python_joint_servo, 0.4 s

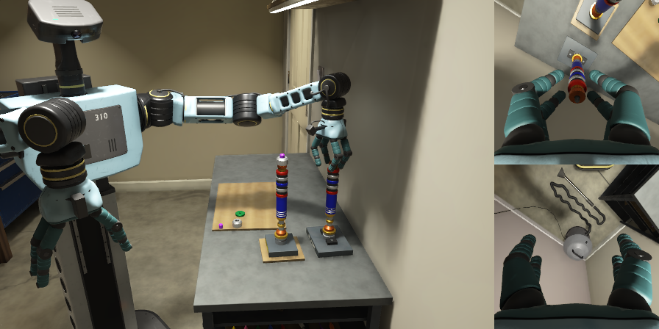R joints 108 36 -96 82 -76 97 136, 530 -172 313, 0 0 -100, 0 100 0, 112, tips 19 -66 131, 19 66 131, -19 66 131, -19 -66 131. L joints 77 59 -48 58 -113 111 164, 517 522 281, 0 0 -100, -99 16 0, 34, tips 19 25 131, 19 -25 131, -19 -25 131, -19 25 131. Torso joints 693. Base. Camera 1081 -300 658, -70 62 -36, 67 74 -2
right.servo_j([1.880, 0.620, -1.667, 1.427, -1.334, 1.689, 2.380])
right.gripper.move(0.112)
right.move_thumb(0.019, -0.066, 0.131)
right.move_index(0.019, 0.066, 0.131)
right.move_middle(-0.019, 0.066, 0.131)
right.move_ring(-0.019, -0.066, 0.131)
left.servo_j([1.340, 1.021, -0.842, 1.017, -1.977, 1.937, 2.859])
left.gripper.move(0.034)
left.move_thumb(0.019, 0.025, 0.131)
left.move_index(0.019, -0.025, 0.131)
left.move_middle(-0.019, -0.025, 0.131)
left.move_ring(-0.019, 0.025, 0.131)
torso.move(0.693)
base.move(0.000, 0.000, 0.000)

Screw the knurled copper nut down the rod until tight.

left.servo_j([1.338, 1.026, -0.840, 1.027, -1.974, 1.940, 2.862])
left.gripper.move(0.019)
left.move_thumb(0.019, 0.017, 0.130)
left.move_index(0.019, -0.014, 0.128)
left.move_middle(-0.019, -0.014, 0.129)
left.move_ring(-0.019, 0.014, 0.128)
